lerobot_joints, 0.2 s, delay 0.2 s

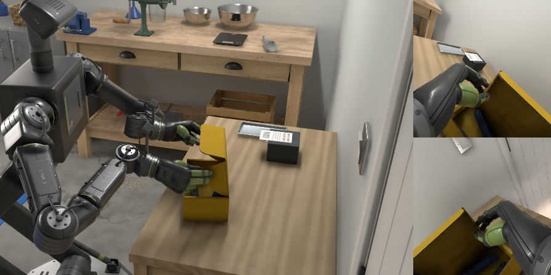R joints 44 55 -62 134 -9 -79 152, 513 -184 154, 79 51 -35, 56 -83 6, 8, tips 18 35 125, 25 60 127, 7 56 126, -10 43 56, -22 42 51. L joints 50 13 -73 118 -25 -108 147, 504 -3 157, 84 -43 -34, -48 -88 -5, 7, tips 17 -36 125, 26 -61 128, 7 -56 125, -10 -43 56, -22 -42 51. Torso joints 342. Base. Camera 552 -1323 871, -3 88 -47, 100 5 3
{"right_j1.pos": 44.3, "right_j2.pos": 54.7, "right_j3.pos": -61.7, "right_j4.pos": 134.0, "right_j5.pos": -9.3, "right_j6.pos": -78.8, "right_j7.pos": 152.4, "right_grip.pos": 8, "right_thumb_x.pos": 18.0, "right_thumb_y.pos": 34.7, "right_thumb_z.pos": 124.8, "right_index_x.pos": 25.2, "right_index_y.pos": 59.7, "right_index_z.pos": 127.3, "right_middle_x.pos": 7.1, "right_middle_y.pos": 55.8, "right_middle_z.pos": 126.4, "right_ring_x.pos": -9.9, "right_ring_y.pos": 42.7, "right_ring_z.pos": 55.5, "right_little_x.pos": -21.9, "right_little_y.pos": 42.1, "right_little_z.pos": 51.1, "left_j1.pos": 50.4, "left_j2.pos": 12.6, "left_j3.pos": -73.1, "left_j4.pos": 118.1, "left_j5.pos": -24.8, "left_j6.pos": -107.7, "left_j7.pos": 146.6, "left_grip.pos": 7, "left_thumb_x.pos": 17.2, "left_thumb_y.pos": -36.1, "left_thumb_z.pos": 125.4, "left_index_x.pos": 25.9, "left_index_y.pos": -60.6, "left_index_z.pos": 127.8, "left_middle_x.pos": 6.5, "left_middle_y.pos": -55.7, "left_middle_z.pos": 125.0, "left_ring_x.pos": -10.3, "left_ring_y.pos": -42.6, "left_ring_z.pos": 56.1, "left_little_x.pos": -22.1, "left_little_y.pos": -42.2, "left_little_z.pos": 50.9, "t1.pos": 341.9, "forward.pos": 0.0, "left.pos": 0.0, "turn_left.pos": 0.0}

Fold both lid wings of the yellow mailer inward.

{"right_j1.pos": 34.2, "right_j2.pos": 58.4, "right_j3.pos": -63.9, "right_j4.pos": 133.4, "right_j5.pos": -25.9, "right_j6.pos": -71.5, "right_j7.pos": 160.9, "right_grip.pos": 0, "right_thumb_x.pos": 15.6, "right_thumb_y.pos": 50.5, "right_thumb_z.pos": 119.5, "right_index_x.pos": 22.1, "right_index_y.pos": 45.3, "right_index_z.pos": 122.4, "right_middle_x.pos": 5.9, "right_middle_y.pos": 46.3, "right_middle_z.pos": 122.0, "right_ring_x.pos": -10.1, "right_ring_y.pos": 42.2, "right_ring_z.pos": 55.9, "right_little_x.pos": -21.4, "right_little_y.pos": 41.7, "right_little_z.pos": 51.7, "left_j1.pos": 39.7, "left_j2.pos": 15.7, "left_j3.pos": -75.0, "left_j4.pos": 119.4, "left_j5.pos": -39.4, "left_j6.pos": -99.6, "left_j7.pos": 147.3, "left_grip.pos": 0, "left_thumb_x.pos": 14.7, "left_thumb_y.pos": -54.1, "left_thumb_z.pos": 119.1, "left_index_x.pos": 21.7, "left_index_y.pos": -43.7, "left_index_z.pos": 122.0, "left_middle_x.pos": 5.9, "left_middle_y.pos": -48.8, "left_middle_z.pos": 121.9, "left_ring_x.pos": -10.4, "left_ring_y.pos": -42.8, "left_ring_z.pos": 56.1, "left_little_x.pos": -21.7, "left_little_y.pos": -42.2, "left_little_z.pos": 50.8, "t1.pos": 341.9, "forward.pos": -0.1, "left.pos": 0.2, "turn_left.pos": 0.0}
